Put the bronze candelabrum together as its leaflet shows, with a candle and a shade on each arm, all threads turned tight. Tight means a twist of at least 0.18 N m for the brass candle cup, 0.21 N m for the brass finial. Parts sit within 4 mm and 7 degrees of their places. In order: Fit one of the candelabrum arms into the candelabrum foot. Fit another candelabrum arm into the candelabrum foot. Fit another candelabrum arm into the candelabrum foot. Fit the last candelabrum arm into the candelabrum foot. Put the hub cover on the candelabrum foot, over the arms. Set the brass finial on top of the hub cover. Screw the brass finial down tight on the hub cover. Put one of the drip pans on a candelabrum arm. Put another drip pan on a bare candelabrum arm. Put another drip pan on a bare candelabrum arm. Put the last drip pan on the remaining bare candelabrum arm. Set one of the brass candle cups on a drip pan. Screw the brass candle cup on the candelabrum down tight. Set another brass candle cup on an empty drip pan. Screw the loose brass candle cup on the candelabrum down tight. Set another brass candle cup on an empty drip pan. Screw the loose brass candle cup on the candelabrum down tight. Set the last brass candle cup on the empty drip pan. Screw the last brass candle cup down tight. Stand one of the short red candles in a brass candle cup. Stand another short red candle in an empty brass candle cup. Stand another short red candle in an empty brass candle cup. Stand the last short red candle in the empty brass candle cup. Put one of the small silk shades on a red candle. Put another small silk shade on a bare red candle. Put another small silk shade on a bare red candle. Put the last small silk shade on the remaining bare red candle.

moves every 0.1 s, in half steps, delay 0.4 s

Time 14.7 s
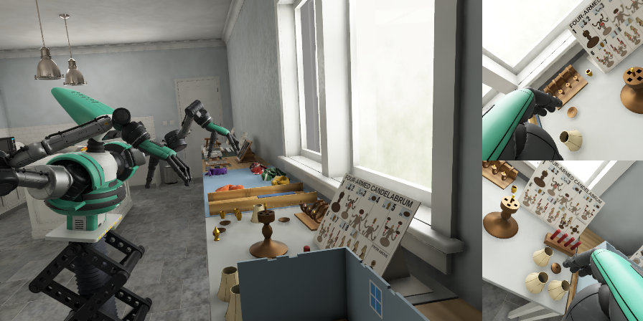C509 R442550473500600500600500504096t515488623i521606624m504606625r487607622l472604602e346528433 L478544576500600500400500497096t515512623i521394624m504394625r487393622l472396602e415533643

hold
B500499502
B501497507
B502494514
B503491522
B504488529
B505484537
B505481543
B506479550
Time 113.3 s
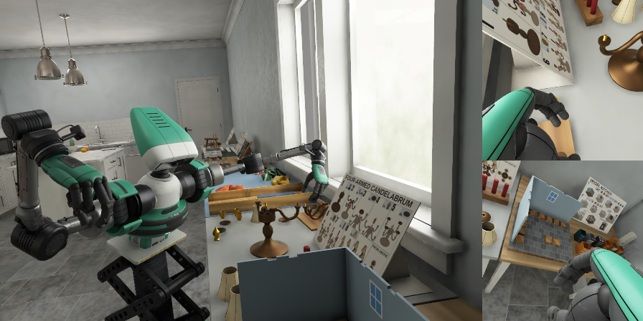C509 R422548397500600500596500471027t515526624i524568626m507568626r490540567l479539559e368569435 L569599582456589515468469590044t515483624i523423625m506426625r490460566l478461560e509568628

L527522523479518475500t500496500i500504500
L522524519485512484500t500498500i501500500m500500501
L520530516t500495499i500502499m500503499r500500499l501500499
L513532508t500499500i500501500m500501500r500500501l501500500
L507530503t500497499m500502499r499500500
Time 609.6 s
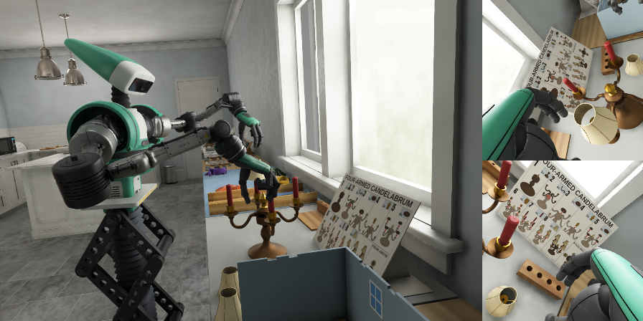C509 R508568463500600500597500526048t515516624i523579626m506579626r490540566l479539559e417533407 L505535574498600500427499569057t515489625i524417625m506417625r490460566l479461560e431511648

R510590522500498500500 L466474608500500500500
R509572518499496498500t500498500i500502500m500502500 L465474607
R506552513t500499500 L465474607
R505540508 L465474607
R502540506 L465474604500500500500
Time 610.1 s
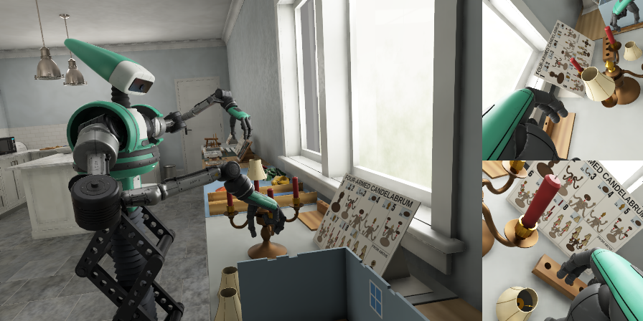C509 R511595469500600500596500528055t515511625i524582626m506582626r490540566l479539559e418547414 L496528602500600500427500568057t515489625i524417625m506417625r490460566l479461560e410509656

R502538506e503510508 L471476594
R501534502 L475480579
R502524499 L482486557
L490490535
R500502500 L495494518
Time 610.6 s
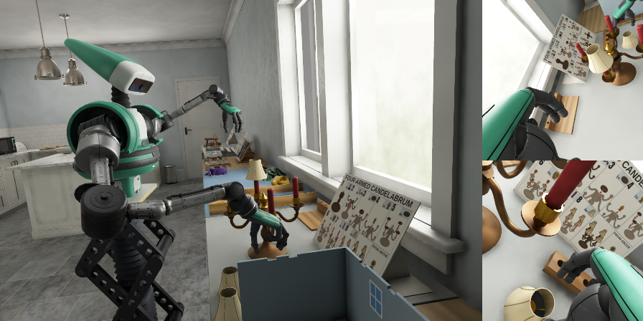C509 R513607472500600500596500529058t515510625i524583626m506583625r490540566l479539559e419552417 L486522629500600500427500569057t515489625i524417625m506417625r490460566l479461560e395507658

hold
hold
L500500500
hold
R500508500
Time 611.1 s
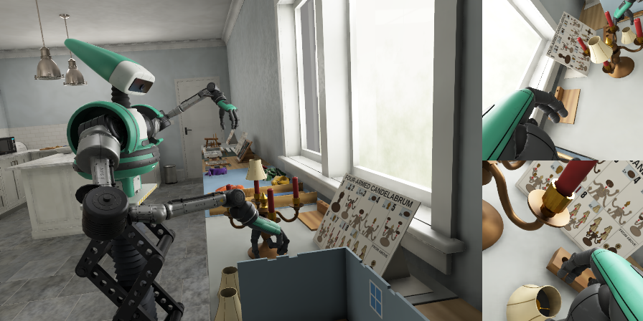C509 R513610472500600500596500529058t515510625i524583626m506583625r490540566l479539559e419553418 L484520637500600500427500569057t515489625i524417625m506417625r490460566l479461560e393507658

R500522500
R498532501
R498534501
R500528500
R502522499
R500514500
R500508500
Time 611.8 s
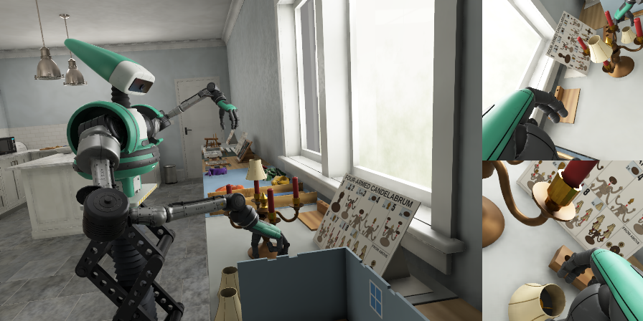C509 R513615472500600500596500529058t515510625i524583626m506583625r490540566l479539559e418555419 L484520637500600500427500569057t515489625i524417625m506417625r490460566l479461560e393507658

hold
hold
Rt500505500i500495500m500494500
Rt500511500i500489500m500489500
Rt500511500i500489500m500488500
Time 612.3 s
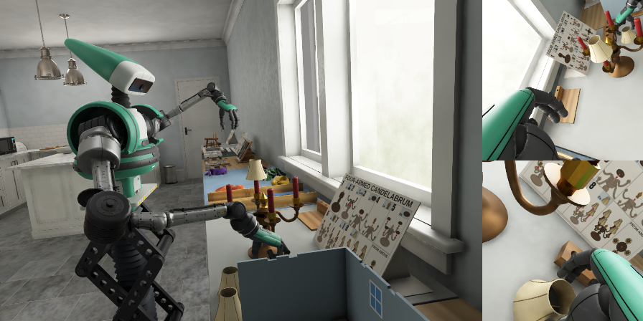C509 R513619472500600500596500529058t515510625i524583626m506583625r490540566l479539559e418556420 L484520637500600500427500569057t515489625i524417625m506417625r490460566l479461560e393507658

Rt500501500i500499500m500499500
Rt501505499i500499499m500500499r500500498l500500499
Rr500500497l501500497
Rt501507499i500496499m500496499r500500497
Rr500500497l501501497
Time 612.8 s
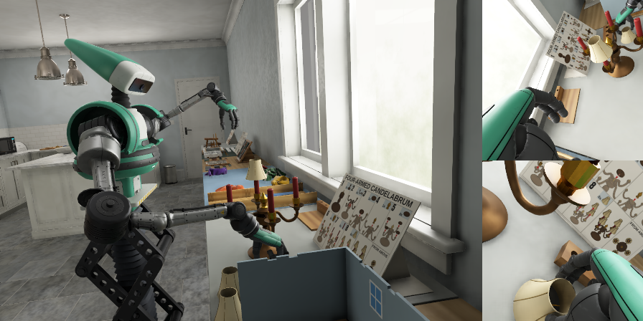C509 R513619472501600500596500529046t515515625i524576626m506576626r490540566l479539559e418556420 L484520637500600500427500569057t515489625i524417625m506417625r490460566l479461560e393507658

Rr500500497
Rt500506499l500501498
hold
R500490500i499496500r500501498
R500474500
R500460500
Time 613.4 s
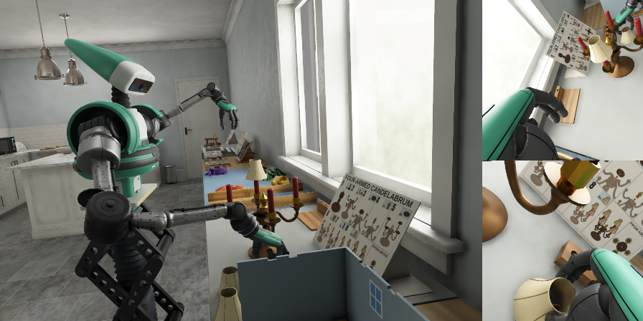C509 R513619472501600500596500529044t515517624i524576625m506575625r490540561l479540555e418556420 L484520637500600500427500569057t515489625i524417625m506417625r490460566l479461560e393507658

R500454500
R500454500501498502500
R500454500501492502500
R500450500500484500500
R502438499500480500500
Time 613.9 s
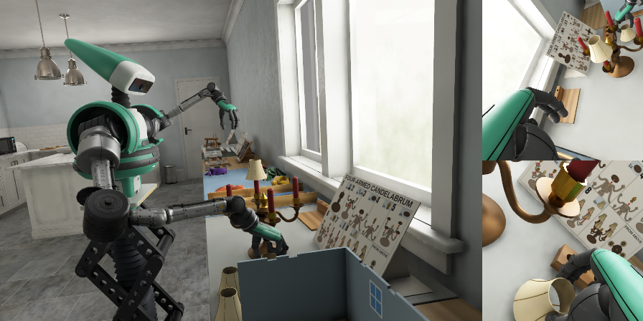C509 R513612472501600500596499529044t515516624i524576626m506575625r490541559l479540554e419554418 L484520637500600500427500569057t515489625i524417625m506417625r490460566l479461560e393507658

R500420500501474502500
R500400500501468502500
R500390500500464500500
R502386499500464500500
R500388500501464502500
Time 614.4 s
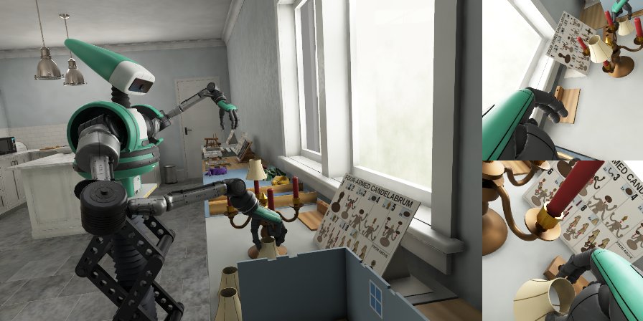C509 R513597472500600500591500542044t515516624i524576626m506575625r490541559l479540554e420547414 L484520637500600500427500569057t515489625i524417625m506417625r490460566l479461560e393507658

R502392499501464502500
R502400503499464503500
R503408508498462501500
R505414518500462500500
R510410529501466502500
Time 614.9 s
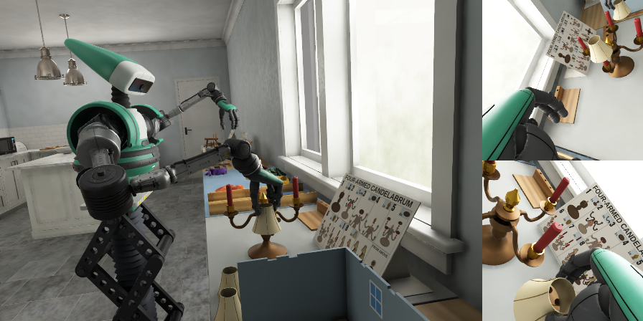C509 R513569472500600500572500569044t515516624i524576626m506575625r490541559l479540554e426538412 L484520637500600500427500569057t515489625i524417625m506417625r490460566l479461560e393507658

R514410546501468502500
R517414566500470500500
R519426573498470501500
R519436573498472501500
R516456561500476500500
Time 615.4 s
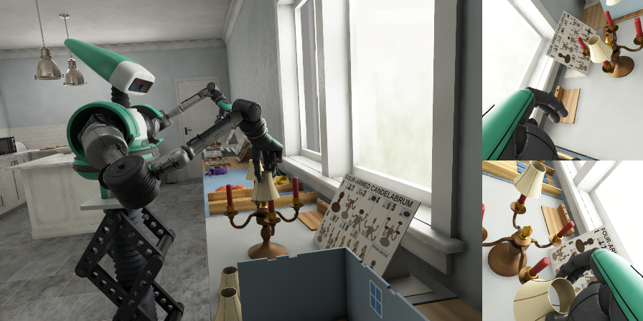C509 R514545478500600500547500588044t515516624i524576626m506575625r490541559l479540554e441535420 L483520637500600500427500569057t515489625i524417625m506417625r490460566l479461560e393507658

R511478546502482499500
R506502527502488499500
R502518511
R501522502
hold
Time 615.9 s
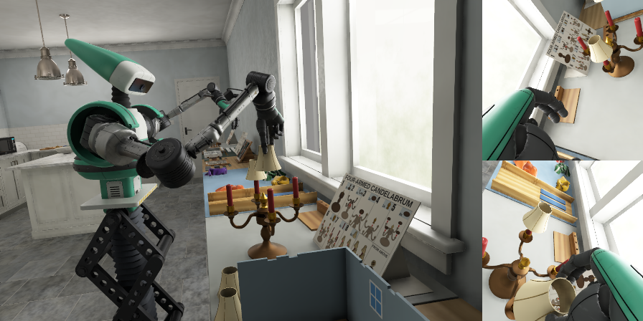C509 R518531495500600499525501597044t515516624i524576626m506575625r490541559l479540554e457529434 L484520638500600500427500569057t515489625i524417625m506417625r490460566l479461560e393507658

hold
hold
R500510500
R502522499501500502500
R503530498
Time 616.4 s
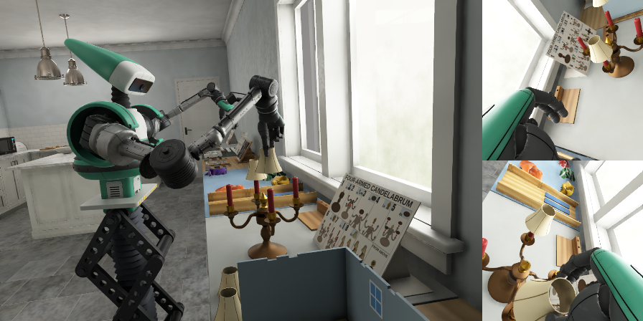C509 R519535496500600499523501597044t515516624i524576626m506575625r490541559l479540554e457531435 L484520637500600500427500569057t515489625i524417625m506417625r490460566l479461560e393507658

R504532499501500502500
R503532501
R500532500
R500528500
R500524500
R500516500
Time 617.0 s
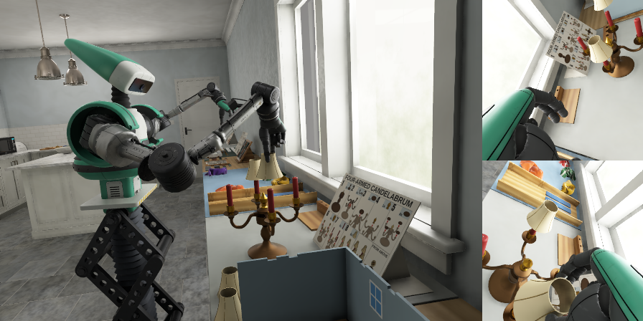C509 R520541496499600500523500597044t515516624i524576626m506575625r490541559l479540554e455534435 L484520637500600500427500569057t515489625i524417625m506417625r490460566l479461560e393507658

R500512500
R500512500
R499514498
R499516498
R500518500
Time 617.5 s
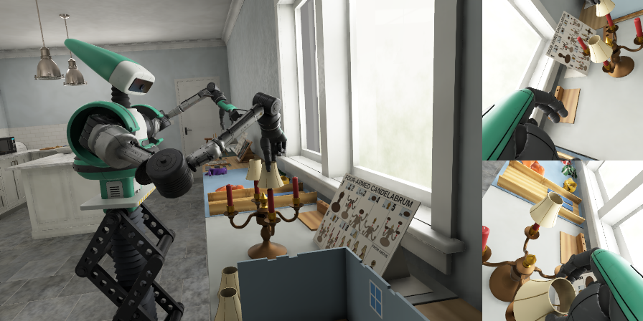C509 R520547496499600500523500597044t515516624i524576626m506575625r490541559l479540554e454536434 L484520637500600500427500569057t515489625i524417625m506417625r490460566l479461560e393507658

R500518500
R500514500
hold
hold
hold
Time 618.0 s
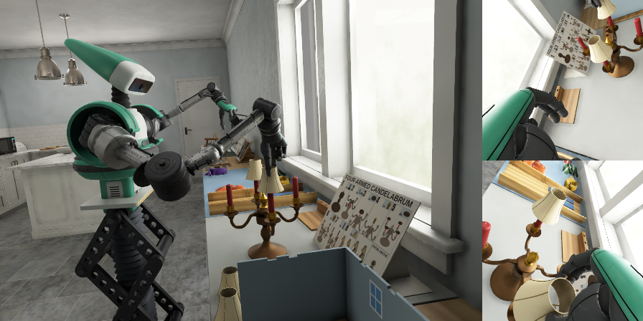C509 R520552496499600500523500597044t515516624i524576626m506575625r490541559l479540554e453538434 L484520637500600500427500569057t515489625i524417625m506417625r490460566l479461560e393507658

Rt500503500i500498500m500499500
Rt501500500i500499500m500499500
Rt500499500i500501500m500501500
Rt500499500i500502500m500502500
Rt500498500i500503500m500503500
Rt500497500i500503500m500503500
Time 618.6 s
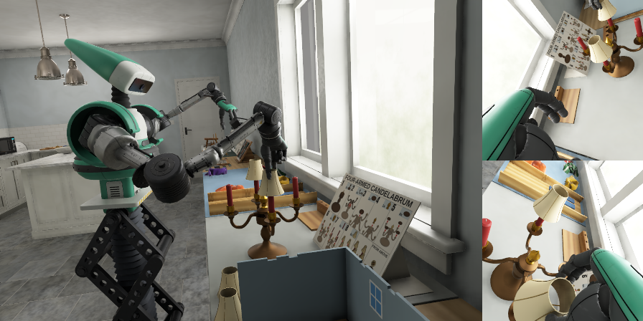C509 R520553496499600500523500597045t515516624i524576626m506575625r490541559l479540554e452539434 L484520637500600500427500569057t515489625i524417625m506417625r490460566l479461560e393507658

Rt500496500i500505500m500506500r500500502l500500502
Rr500499504l500498503
Rr500499504
Rr500499504l500499503
R500490500
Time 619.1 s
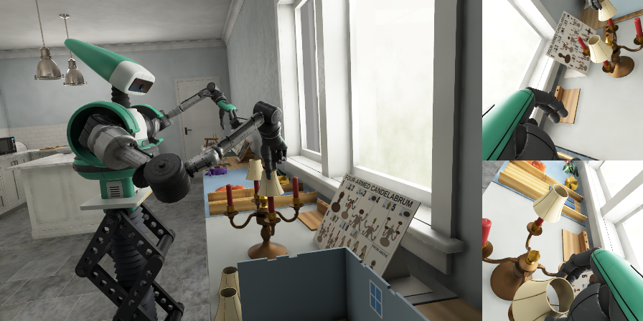C509 R520553496499600500523500597052t515513624i524580626m506579626r490541559l479540554e452539434 L484520637500600500427500569057t515489625i524417625m506417625r490460566l479461560e393507658

R500474500e506484498
R500460500l500501501
R499454498
R496454498r500500501
R491454494
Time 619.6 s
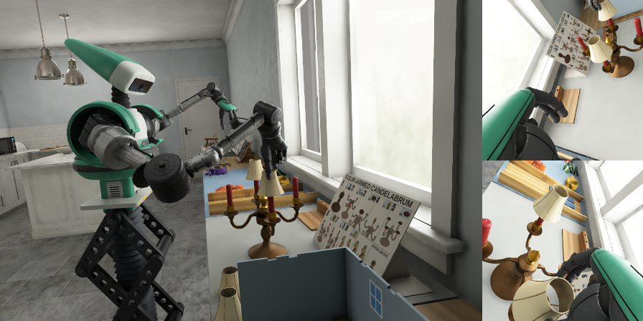C509 R520552496499600500523500597058t515511624i524583626m507583625r491540565l478539558e453537434 L484520637500600500427500569057t515489625i524417625m506417625r490460566l479461560e393507658

R479454483500496500500
R462456468500490500500
R448480453500488500500
R437522444500486500500
R437562444501482502500
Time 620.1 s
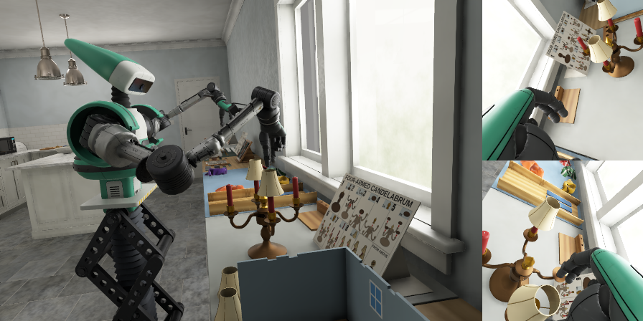C509 R519540495499600500523500597058t515510624i524583626m507583625r490540566l478539559e455533433 L484520638500600500427500569057t515489625i524417625m506417625r490460566l479461560e393507658

R446588454501476502500
R456602462500474500500
R459606467500478500500
R462606468498480501500
R462606468498482501500
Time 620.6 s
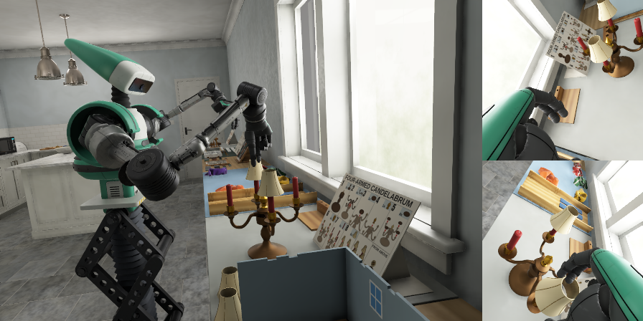C509 R505544483500600500510500600058t515510624i524583626m507583625r490540566l478539559e441537421 L483520637500600500427500569057t515489625i524417625m506417625r490460566l479461560e393507658

R462606468500482500500e450506478
R460604469500482500500
R462604468500482500500
R462604468500482500500
R466594470500484500500
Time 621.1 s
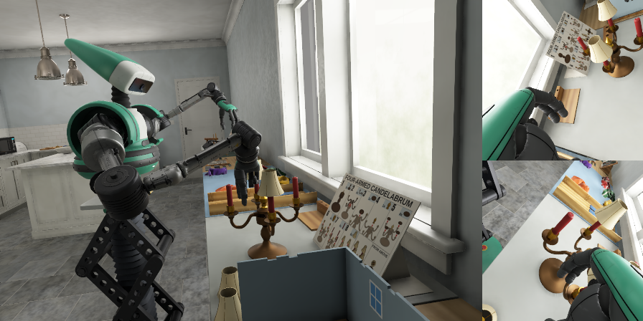C509 R495572474500600500491500600058t515510624i524583626m507583625r490540566l478539559e427542414 L484520638500600500427500569057t515489625i524417625m506417625r490460566l479461560e393507658

R470578476500484500500
R478562481500488500500
R485550488
R493542493500498500500
R496536498
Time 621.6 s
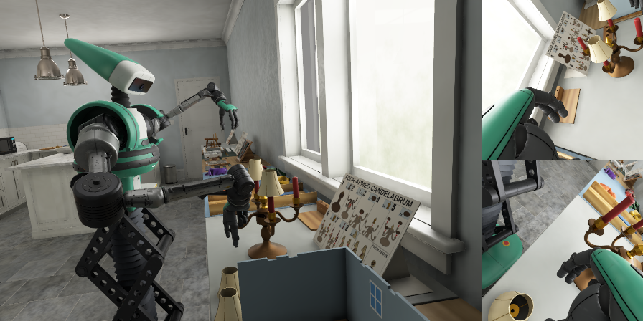C509 R485597466500600500475500597058t515510624i524583626m507583625r490540566l478539559e418544412 L484520637500600500427500569057t515489625i524417625m506417625r490460566l479461560e393507658

R497526499
R500512500
hold
R500498500
hold
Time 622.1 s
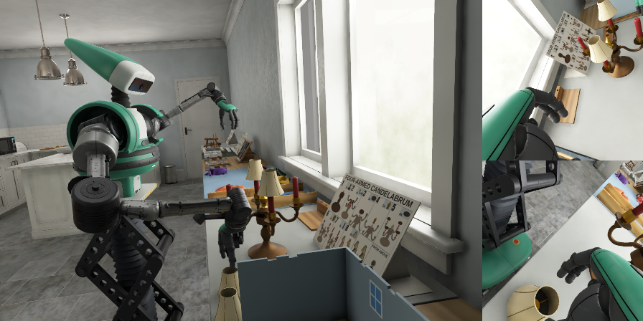C509 R483610463500600500471500596058t515510624i524583626m507583625r490540566l478539559e417547413 L484520637500600500427500569057t515489625i524417625m506417625r490460566l479461560e393507658

R500508500
R502522503
R501532504
R501532504
R500528500
R500522500
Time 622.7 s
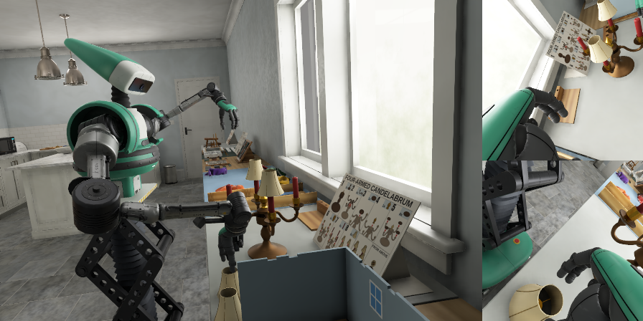C509 R483612463500600500471500596058t515510624i524583626m507583625r490540566l478539559e417548414 L483520637500600500427500569057t515489625i524417625m506417625r490460566l479461560e393507658

R500514500
hold
hold
Rt500503500i500498500m500497500
Rt500508500i500492500m500491500
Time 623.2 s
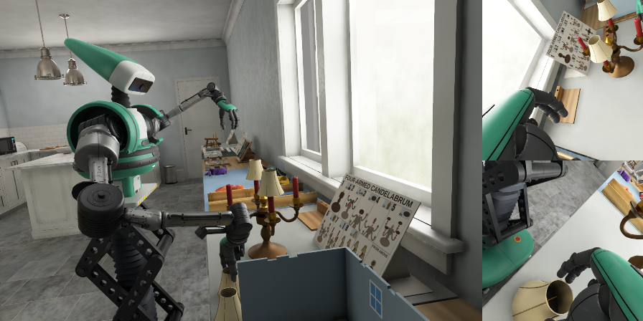C509 R483619464500600500471500596058t515510624i524583626m507583625r490540566l478539559e418551416 L484520637500600500427500569057t515489625i524417625m506417625r490460566l479461560e393507658

Rt500512500i500488500m500488500
R500500500t500507500i500492500m500493500
Rt500504499i499499499m500500499r500501499
Rt501505499r500500497l501500498
Rt501506499
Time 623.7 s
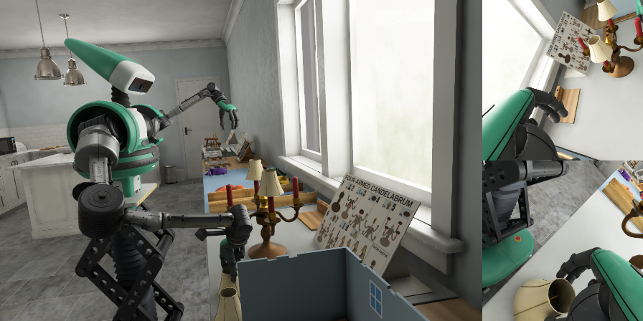C509 R483619464500600500471500596046t515516625i524577626m507576626r490540566l478539559e418551416 L484520637500600500427500569057t515489625i524417625m506417625r490460566l479461560e393507658

Rt501507500i500495500m500496500r500500497l501500497
Rt500506500r500500497
hold
Rm500497499r499501498l500501498
R500498500
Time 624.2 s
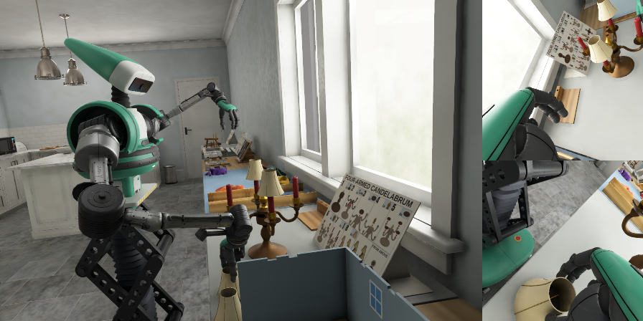C509 R483619464500600500471500596046t515517624i524578625m507577625r491540563l479539557e418551416 L484520637500600500427500569057t515489625i524417625m506417625r490460566l479461560e393507658

R500482500
R500466500i499497499r500501499l500500499
R501456502
R499454506
R499452510500504500500
R500448514500508500500
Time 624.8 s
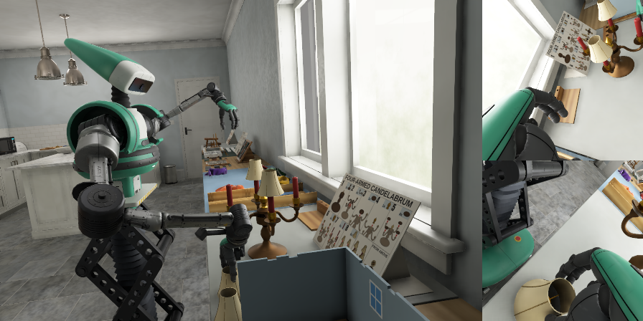C509 R483617464500600500471500596045t515516625i524576626m507575625r490541560l479541554e417550415 L484520637500600500427500569057t515489625i524417625m506417625r490460566l479461560e393507658

R501436523500510500500
R503420529500512500500
R503404537501516502500e507470486
R502396539501516502500
R502394544500516500500
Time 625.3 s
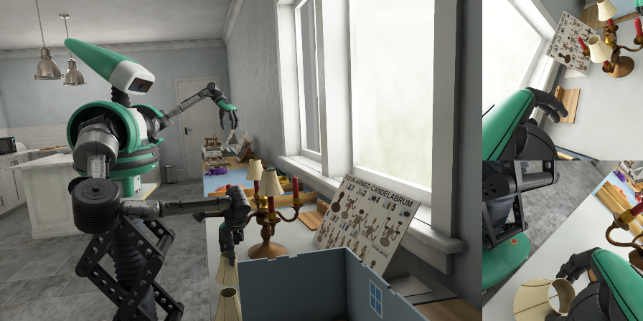C509 R483604467500600500474500597045t515516625i524577625m507576625r490541559l478540554e417545412 L484520637500600500427500569057t515489625i524417625m506417625r490460566l479461560e393507658

R502394547500516500500
R501398552501518502500
R503402560501518502500
R505408569500518500500
R503414574500518500500
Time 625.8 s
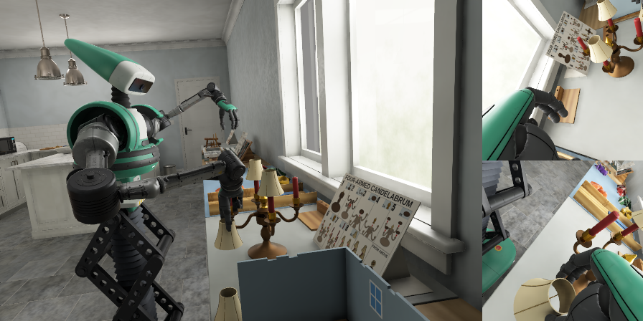C509 R483579477500600499488501599045t515516625i524577625m507576625r490541559l478540554e420539410 L484520637500600500427500569057t515489625i524417625m506417625r490460566l479461560e393507658

R502418580500518500500
R503422584500516500500
R502422587500516500500
R503424584501518502500
R503428577501516502500
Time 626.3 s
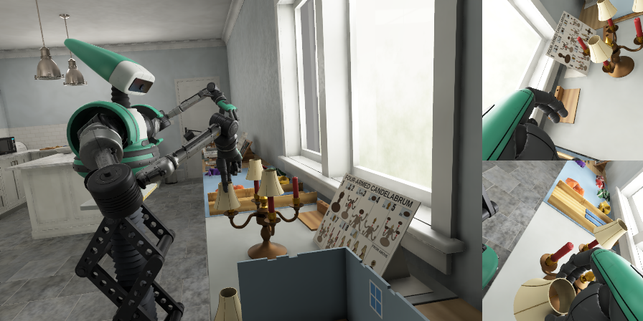C509 R484555493500600499504501600045t515516625i524577625m507576625r490541559l478540554e434540417 L484520637500600500427500569057t515489625i524417625m506417625r490460566l479461560e393507658

R503438570502514499500
R501458557502512499500
R500482540500508500500
R500506522500504500500
R500520507
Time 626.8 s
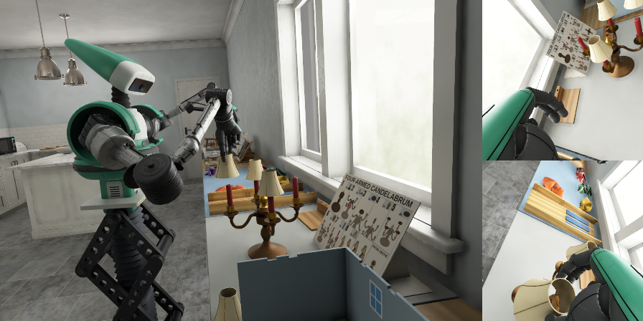C509 R484535515499600499518501598045t515516625i524577625m507576625r490541559l478540554e453535433 L484520637500600500427500569057t515489625i524417625m506417625r490460566l479461560e393507658

hold
R499506498
hold
hold
R502510499
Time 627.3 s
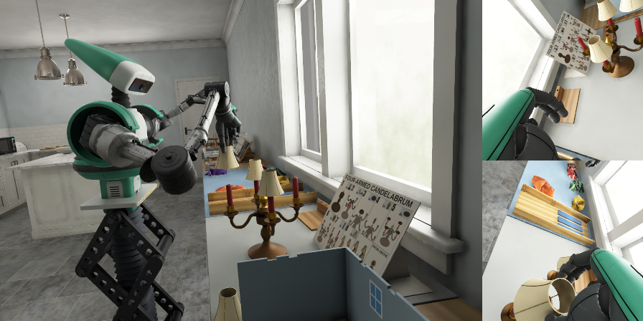C509 R484534522499600499523501597045t515516625i524577625m507576625r490541559l478540554e456535436 L484520637500600500427500569057t515489625i524417625m506417625r490460566l479461560e393507658

R502522499
R503530498
R503532498499500503500
R502532499
R500532500500500500500
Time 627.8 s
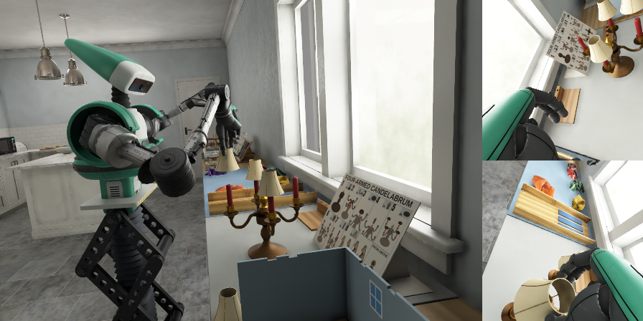C509 R484537522499600499523501597045t515516625i524577625m507576625r490541559l478540554e455537436 L484520638500600500427500569057t515489625i524417625m506417625r490460566l479461560e393507658

R500530500
R498524501
R499518498
R500512500
R500512500
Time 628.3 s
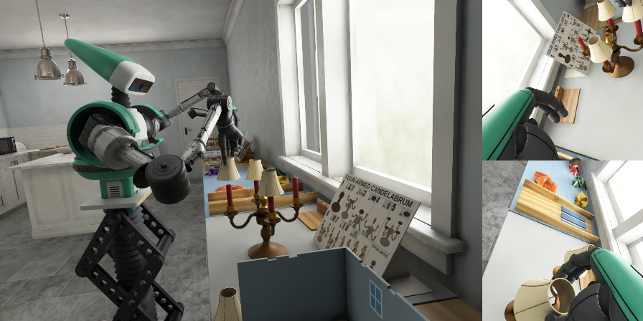C509 R485545522499600499523501597045t515516625i524577625m507576625r490541559l478540554e452540434 L484520637500600500427500569057t515489625i524417625m506417625r490460566l479461560e393507658

R500512500
R500516500
R500518500
R499518498
R499514498
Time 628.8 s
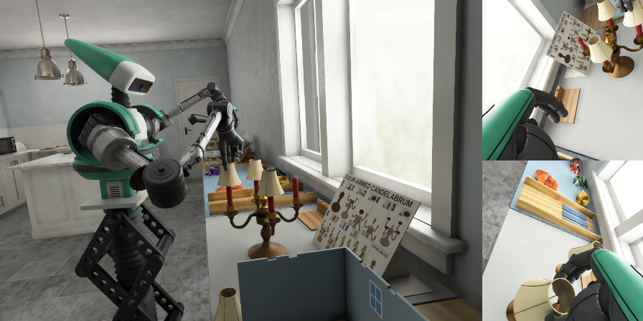C509 R485549522499600499523501597045t515516625i524577625m507576625r490541559l478540554e450542433 L484520637500600500427500569057t515489625i524417625m506417625r490460566l479461560e393507658

hold
hold
hold
Rt500504500i500498500m500499500
Rt501500500i500499500m500499500
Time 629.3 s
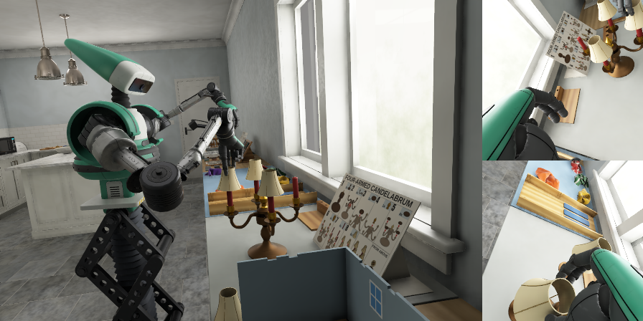C509 R485553522499600499523501597045t515516625i524577625m507576625r490541559l478540554e449543432 L484520637500600500427500569057t515489625i524417625m506417625r490460566l479461560e393507658

R500500500t500499500i500501500m500501500
Rt500498500i500502500m500502500
Rt500498500i500503500m500503500
Rt500497500i500503500m500503500
Rt500496500i500504500m500506500r500500502l500500502
Rr500499504
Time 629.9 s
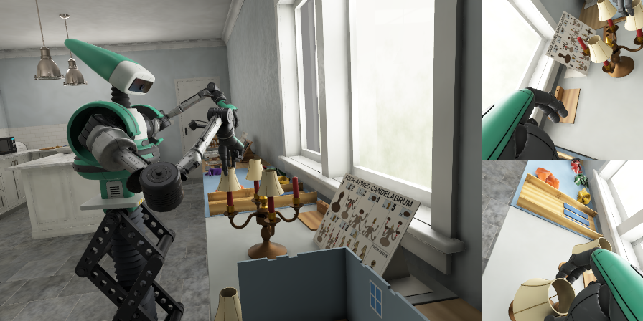C509 R485553522499600499523501597048t515514625i524578625m507577625r490541559l478540554e449543432 L484520637500600500427500569057t515489625i524417625m506417625r490460566l479461560e393507658

Ri500502500r500499505
Rr500499503l500500502
R500490500r500500502
R500474500r500500502l500500502
R500462500t500501500
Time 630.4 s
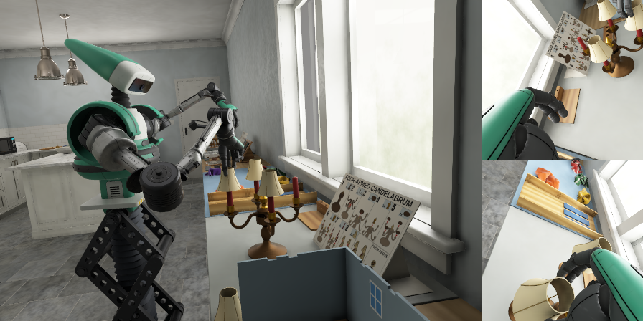C509 R485553522499600499523501597058t515510625i524583625m507583625r490540563l478540556e449543432 L484520637500600500427500569057t515489625i524417625m506417625r490460566l479461560e393507658

R500456500
R501454497l500499501
R500454493l501499502
R500460478500506500500l501499501
R500468460500514500500
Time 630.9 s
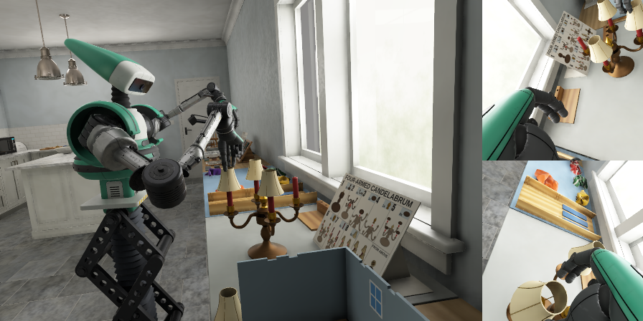C509 R485546522499600499523501597058t515510625i524583625m507584625r490540566l478540558e451541434 L484520637500600500427500569057t515489625i524417625m506417625r490460566l479461560e393507658

R497474437500520500500
R496474414500524500500
R496486400500526500500
R497506397500526500500
R497524408500526500500
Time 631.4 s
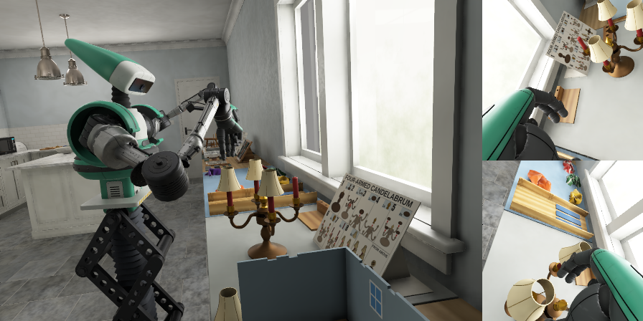C509 R485537514499600499531501595058t515510625i524583625m507584625r490540566l479539559e450536429 L484520638500600500427500569057t515489625i524417625m506417625r490460566l479461560e393507658

R498534427498526501500e413474440
R497542445498530501500
R498546453500532500500
R499554451500532500500
R500562445500532500500
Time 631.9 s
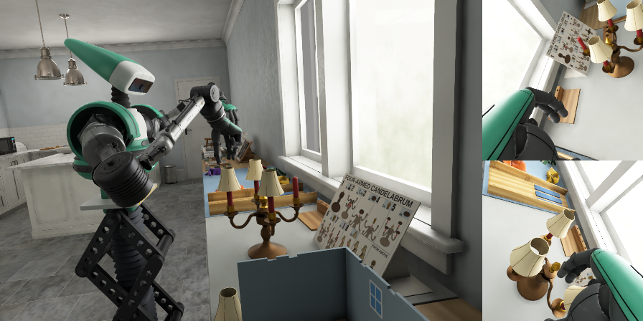C509 R484539490499600500552500585058t515510625i524583625m507584625r490540566l479539559e429532411 L483520637500600500427500569057t515489625i524417625m506417625r490460566l479461560e393507658

R498572442499530498500e414340478
R496578436499530498500
R496582428499534498500
R499584426500536500500
R499586426500534500500
